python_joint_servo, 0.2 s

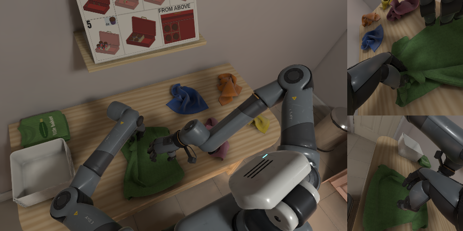R joints 102 61 -120 138 34 -28 70, 404 11 895, -1 -1 -100, 51 86 -1, 42, tips 17 18 123, 26 76 125, 6 77 125, -15 77 121. L joints 52 38 -53 92 73 -77 -31, 571 74 825, -2 30 -95, -9 95 31, 0, tips 17 -47 120, 25 -60 125, 6 -59 124, -13 -53 121. Torso joints 618. Base. Camera 63 228 1757, 48 -33 -81, -45 -89 10
right.servo_j([1.789, 1.072, -2.101, 2.403, 0.597, -0.481, 1.220])
right.gripper.move(0.042)
right.move_thumb(0.017, 0.018, 0.123)
right.move_index(0.026, 0.076, 0.125)
right.move_middle(0.006, 0.077, 0.125)
right.move_ring(-0.015, 0.077, 0.121)
left.servo_j([0.901, 0.672, -0.932, 1.612, 1.271, -1.346, -0.534])
left.gripper.move(0.000)
left.move_thumb(0.017, -0.047, 0.120)
left.move_index(0.025, -0.060, 0.125)
left.move_middle(0.006, -0.059, 0.124)
left.move_ring(-0.013, -0.053, 0.121)
torso.move(0.618)
base.move(0.000, 0.000, 0.000)

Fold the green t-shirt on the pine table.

right.servo_j([1.801, 0.970, -2.100, 2.351, 0.593, -0.434, 1.211])
right.move_thumb(0.017, 0.017, 0.123)
right.move_middle(0.006, 0.076, 0.125)
left.servo_j([0.901, 0.672, -0.932, 1.611, 1.272, -1.346, -0.535])
left.move_thumb(0.022, -0.071, 0.107)
left.move_index(0.023, -0.037, 0.115)
left.move_middle(0.006, -0.049, 0.119)
